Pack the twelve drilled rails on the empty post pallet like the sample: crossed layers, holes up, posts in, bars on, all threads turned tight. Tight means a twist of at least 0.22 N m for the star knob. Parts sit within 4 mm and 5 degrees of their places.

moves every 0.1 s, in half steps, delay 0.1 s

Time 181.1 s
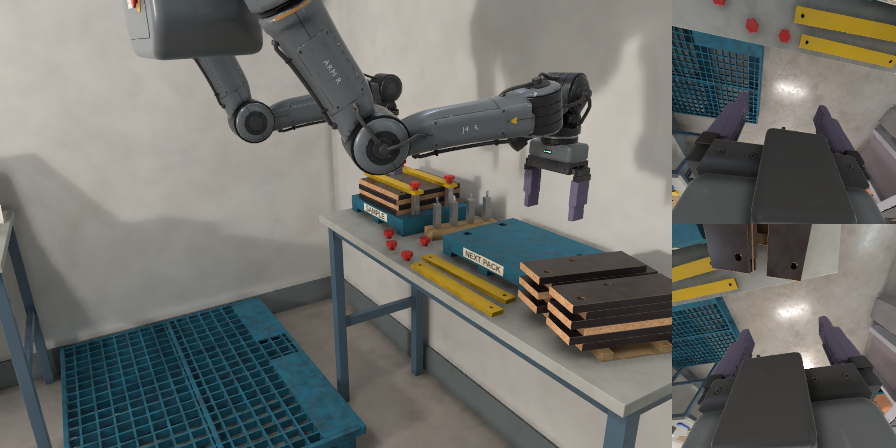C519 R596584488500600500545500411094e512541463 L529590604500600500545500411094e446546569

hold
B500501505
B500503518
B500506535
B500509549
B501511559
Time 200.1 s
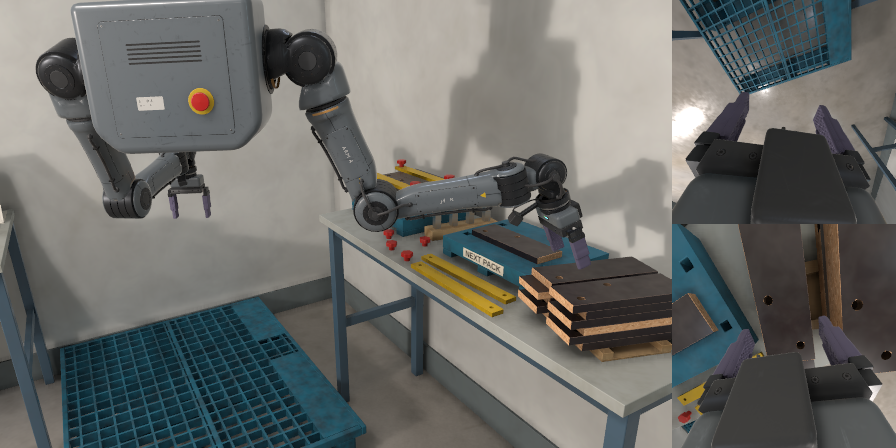C519 R625625527537593506516500401094e516590529 L377633654500600500600500494094e365590565

hold
R510502501
R520506503499500504500
R538512506499500508500
R551518506499500510500
R555522506498502512500
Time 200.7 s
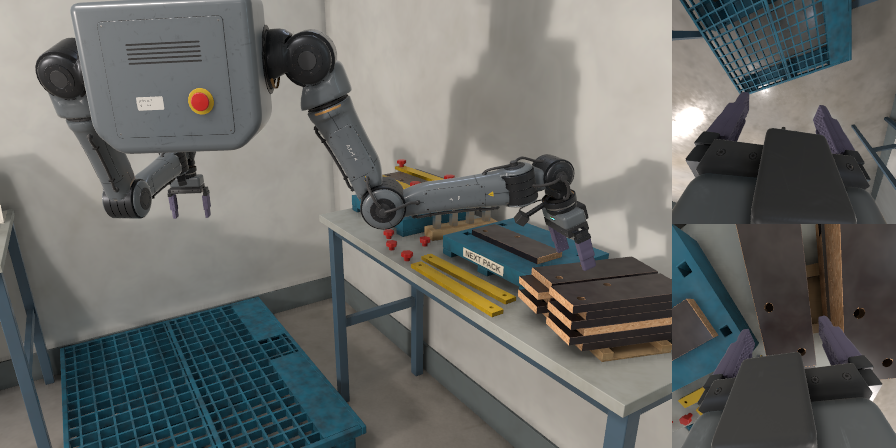C519 R631628528533594505516500401094e525586527 L377633654500600500600500494094e365590565

R549524506498502512500
R534524505
R518524502499500502500
R504524499
R502520501
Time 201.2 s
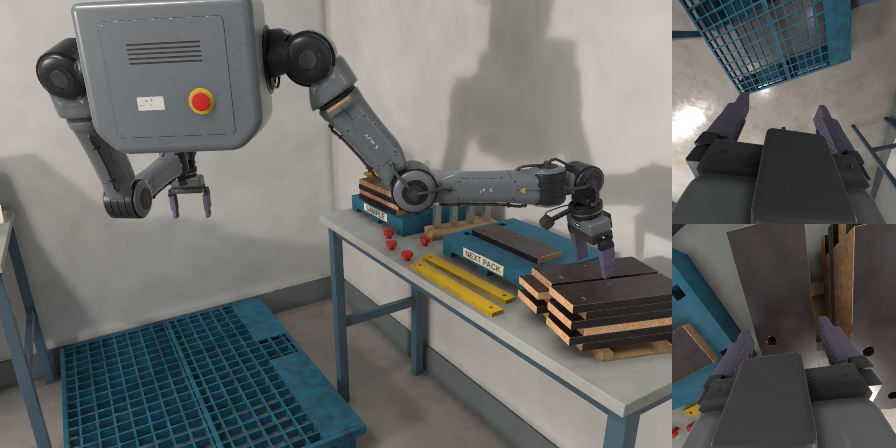C519 R641634529526597504515500401094e536579525 L377633654500600500600500494094e365590565

R502514501500500500500
R500508500
R500504500
hold
hold
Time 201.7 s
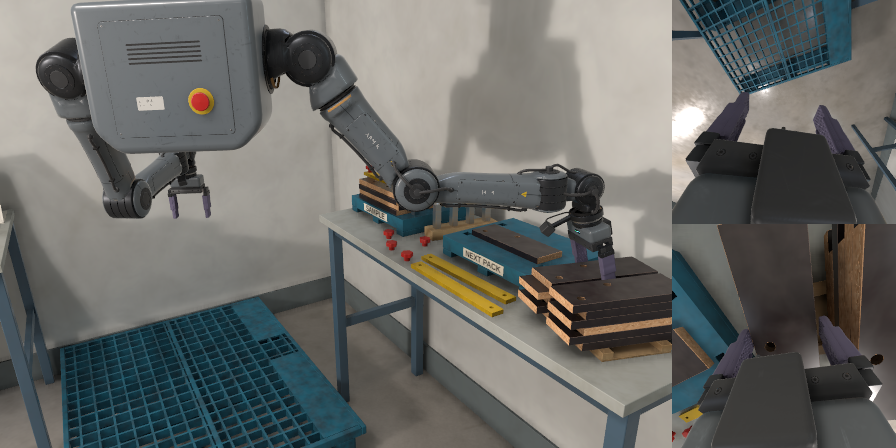C519 R641637529526597504515500401094e536578525 L377633654500600500600500494094e365590565

R500500500500500500484
hold
hold
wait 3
R500498500500500500490
R499492502
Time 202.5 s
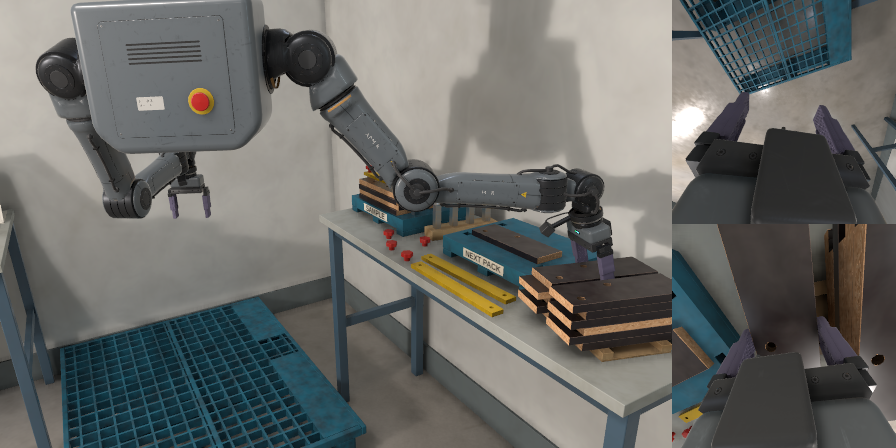C519 R641637529526597504515500401088e536579525 L377633654500600500600500494094e365590565

R499484502
R495476509500504500500
R487474519500512500500
R476478534500520500500
R468484546501526498500
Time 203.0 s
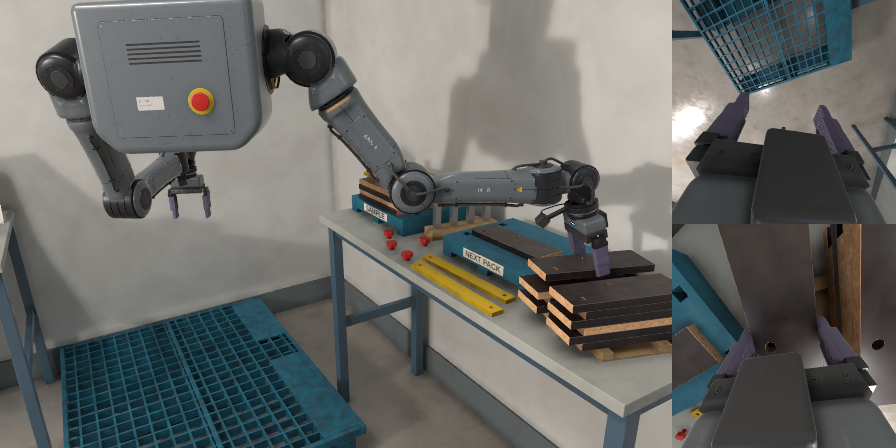C519 R637632533526597501506500400088e533581527 L377633654500600500600500494094e365590565

R461492552499530497500
R457498557498532499500
R457502559500534500500
R457502559500536500500
R457504557500536500500
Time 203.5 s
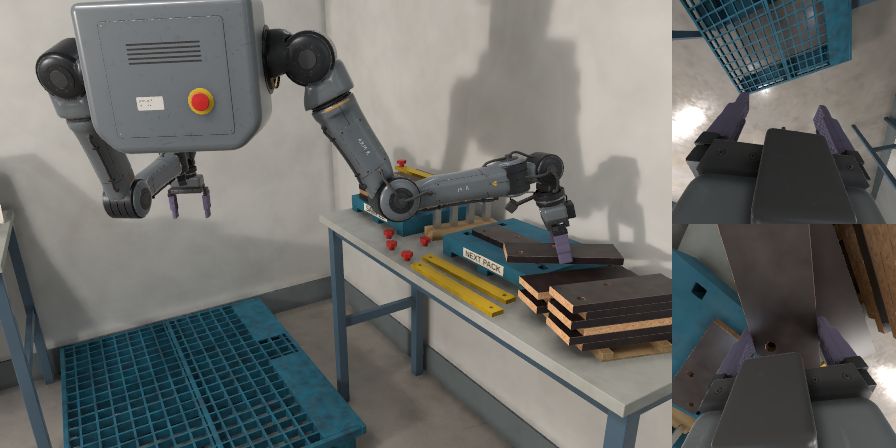C519 R626632549526596492474499404088e525586527 L377633654500600500600500494094e365590565

R456506557500534500500
R455506559500534500500
R455506559500534500500
R456508557500534500500
R456510555502534501500
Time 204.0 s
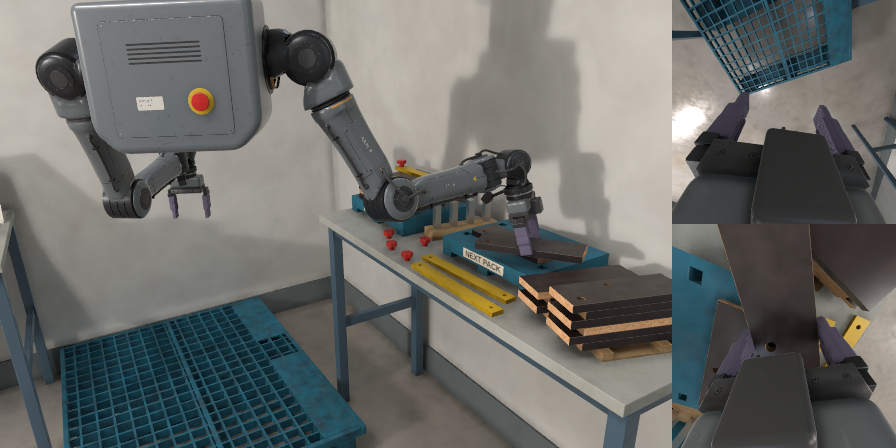C519 R613634565522596484443499418088e524586528 L377633654500600500600500494094e365590565

R456512555502536501500
R456512557500536500500
R456512557500534500500
R457514553502534501500
R459514545502530501500
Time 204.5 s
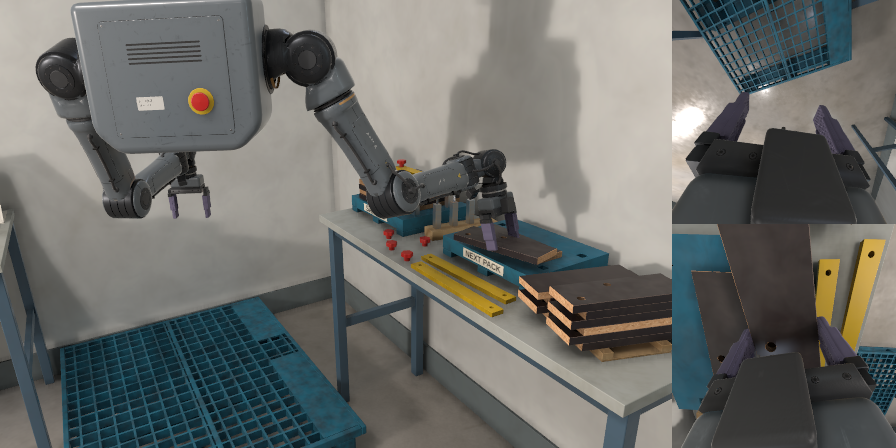C519 R600638580515596478418500442088e526585534 L377633654500600500600500494094e365590565

R468510540502524501500
R478506528502518501500
R488502517500510500500
R496500507500504500500
R499498502
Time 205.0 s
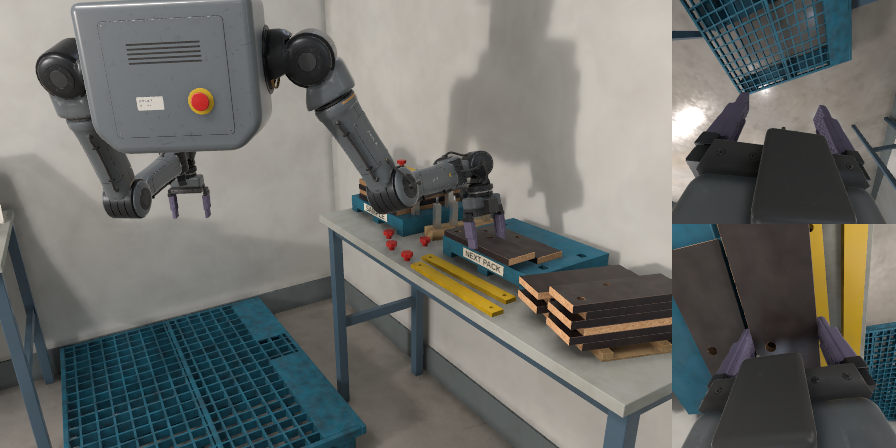C519 R595640586512597477411500455088e526584538 L377633654500600500600500494094e365590565

hold
hold
R500502500
R500506500
R499512502
R501516503
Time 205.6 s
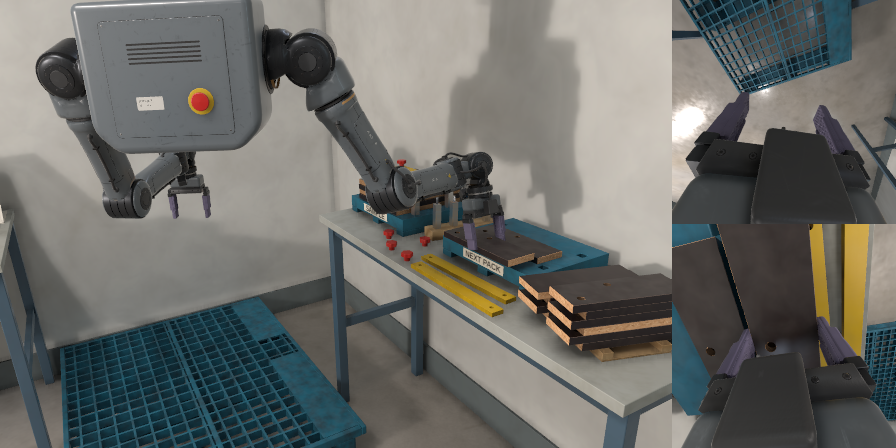C519 R594642586512597477411500455088e525585539 L377633654500600500600500494094e365590565

R504516501
R509510505
R521504511
R536500518
R549496525
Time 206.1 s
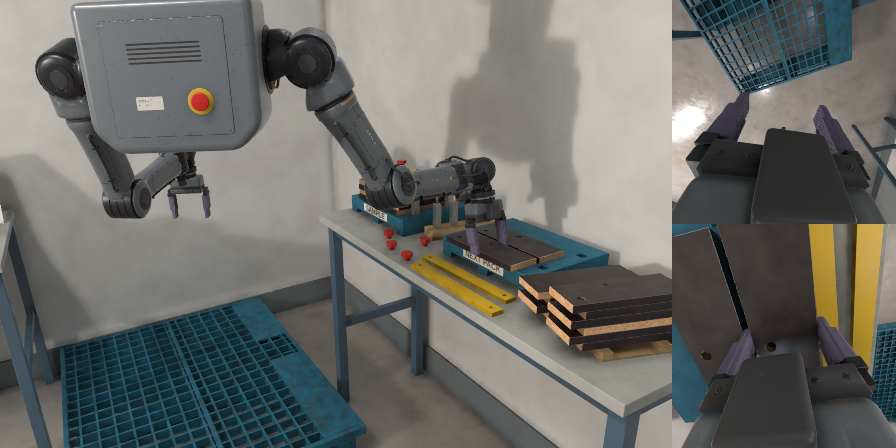C519 R599645588511597477411500455088e526583545 L377633654500600500600500494094e365590565

R556496527e532466549
R560496529e536456550
R557496530e541446554
R552496528e540444551
R541496522e535448541
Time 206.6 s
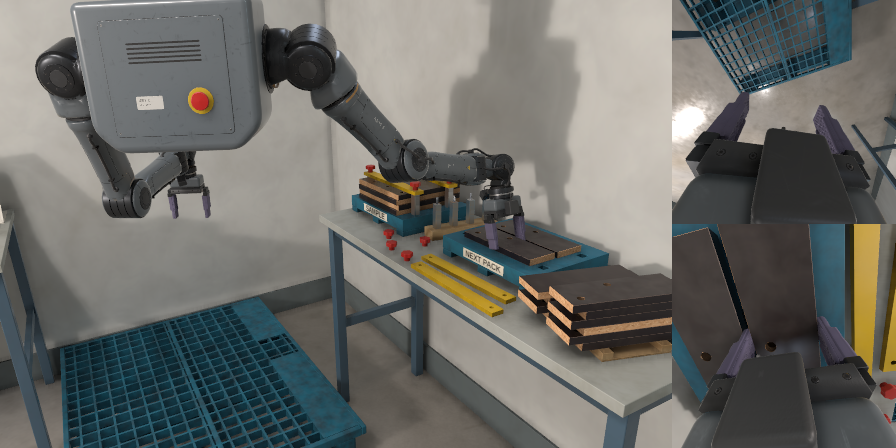C519 R614645596511597477411500455088e537569560 L377633654500600500600500494094e365590565

R525498513e525462527
R513500506e514478515
R506502502e506490506
R502502501500500500510e503496503
Re502498501
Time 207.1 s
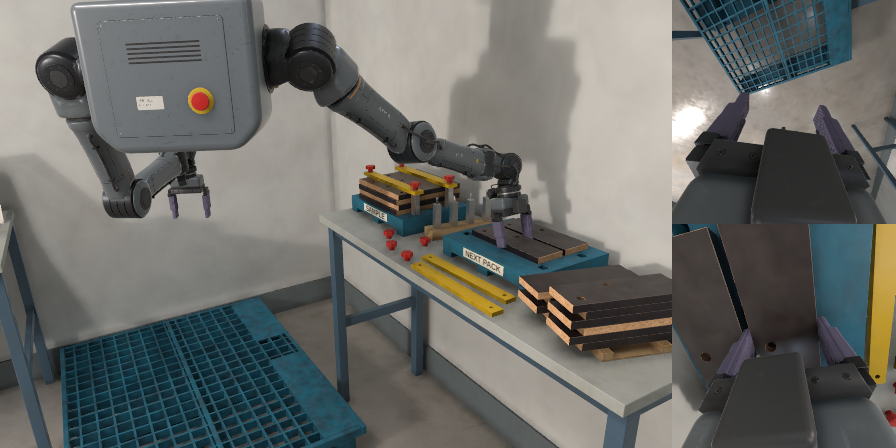C519 R618645598512597477411500455088e540563564 L377633654500600500600500494094e365590565

hold
hold
R500500500
R500492500
R500484500
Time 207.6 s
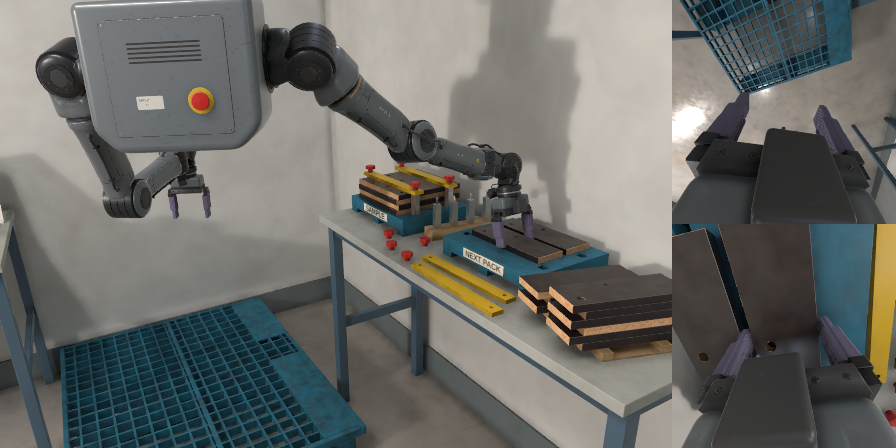C519 R618644598512597477411500455094e540563564 L377633654500600500600500494094e365590565

R499472496500498500500
R500462487500494500500
R501464471499486497500
R503472454499478496500
R501484439499470496500
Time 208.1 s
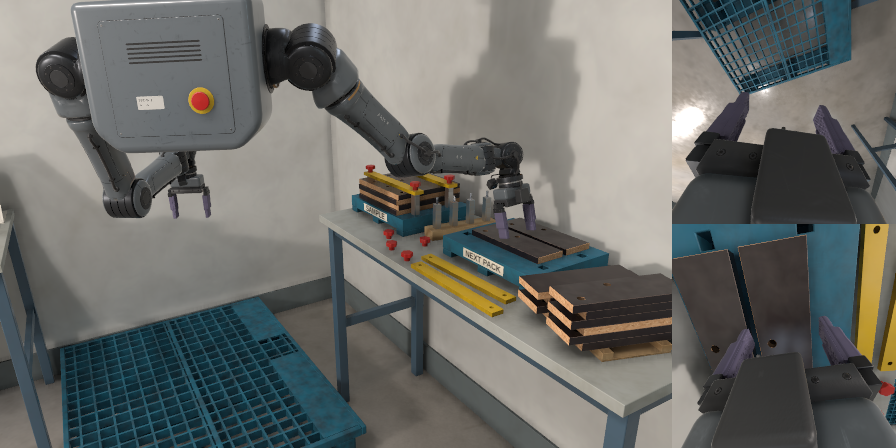C519 R618636592516596478416502446094e537572553 L377633654500600500600500494094e365590565

R502494431497466495500
R504498425498464493500
R502498425498462493500
R502496425497462495500
R502496425497464495500
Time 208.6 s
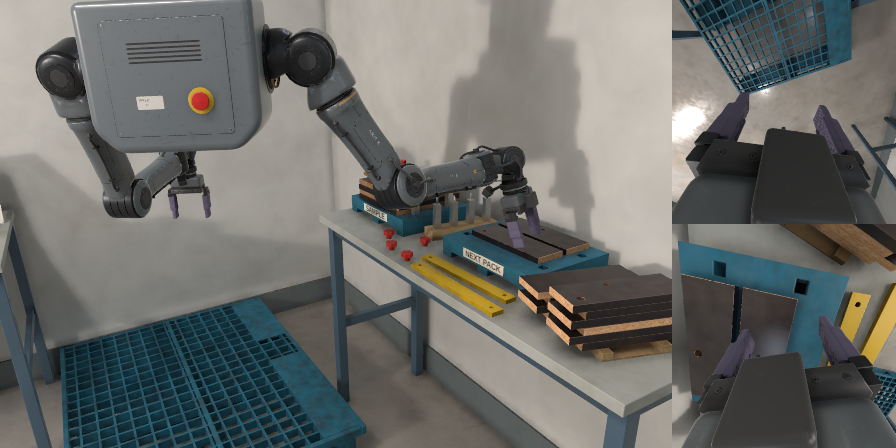C519 R619634572528595485440505420094e528584533 L377633654500600500600500494094e365590565

R501496427497464495500
R500496426495464496500
R500494426495464496500
R500492426497464497500
R498494425497464497500
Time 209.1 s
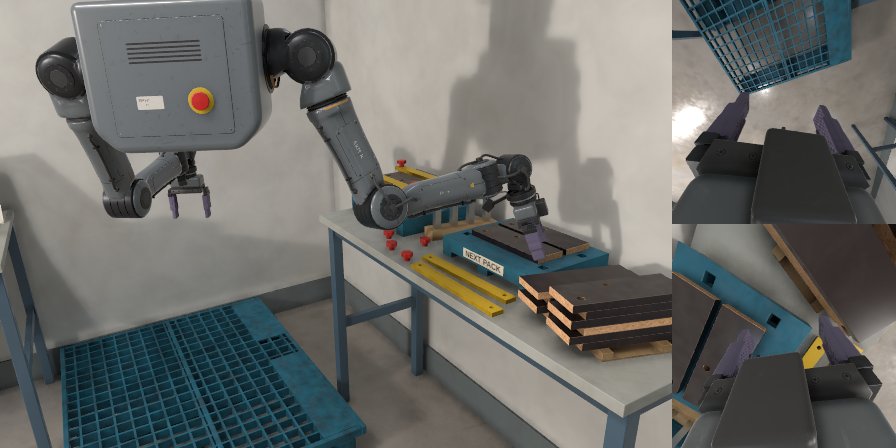C519 R619632552536593493472504404094e515590523 L377633654500600500600500494094e365590565

R498494425496464499500
R498492425496464499500
R497490427496466499500
R495494435496468501500
R495494446497474501500
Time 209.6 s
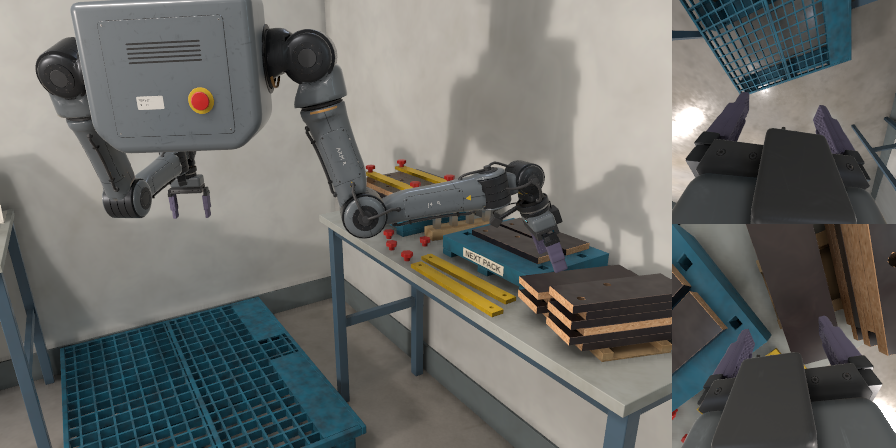C519 R618630532537593503505501400094e508592526 L377633654500600500600500494094e365590565

R498496461498482499500
R499498477498488499500
hold
R499500497
hold
